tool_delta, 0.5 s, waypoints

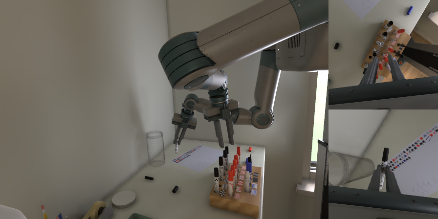R 40 415 1065, -32 91 28, 94 33 1, 15. L 227 317 761, 16 99 7, 97 -17 18, 33. Base. Camera 530, -2 21 98, 100 8 0

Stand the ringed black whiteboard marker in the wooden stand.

R352524391546531386495 L535391429474508516500 B500500500
